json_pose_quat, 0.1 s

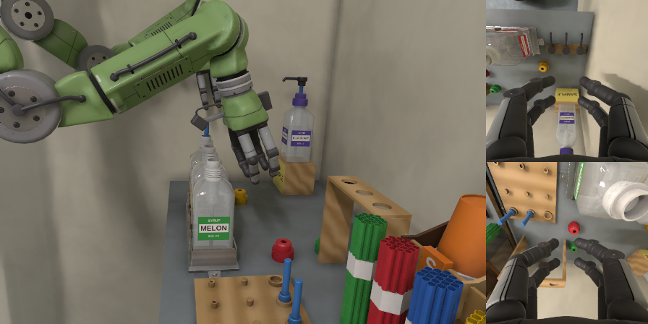R 529 -156 959, 34 2 -94, -4 100 1, 23, tips 18 -19 147, 18 19 147, -18 20 147, -18 -20 147. L 527 314 1024, 21 -2 -98, 11 99 0, 36, tips 18 26 147, 18 -26 146, -18 -26 146, -18 26 146. Base. Camera 314 -778 1156, 27 92 -27, 96 -27 5
{"right": {"position": [0.529, -0.156, 0.959], "rotation": [0.172, -0.018, 0.985, 0.007], "gripper": 0.023, "thumb": [0.018, -0.019, 0.147], "index": [0.018, 0.019, 0.147], "middle": [-0.018, 0.020, 0.147], "ring": [-0.018, -0.020, 0.147]}, "left": {"position": [0.527, 0.314, 1.024], "rotation": [0.105, 0.056, 0.993, -0.007], "gripper": 0.036, "thumb": [0.018, 0.026, 0.147], "index": [0.018, -0.026, 0.146], "middle": [-0.018, -0.026, 0.146], "ring": [-0.018, 0.026, 0.146]}, "base": [0.000, 0.000, 0.000]}

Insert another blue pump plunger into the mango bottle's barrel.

{"right": {"position": [0.543, -0.208, 0.928], "rotation": [0.175, -0.001, 0.985, 0.001], "gripper": 0.021, "thumb": [0.018, -0.018, 0.147]}, "left": {"thumb": [0.019, 0.027, 0.147], "index": [0.018, -0.027, 0.147], "middle": [-0.018, -0.027, 0.147], "ring": [-0.018, 0.027, 0.146]}}
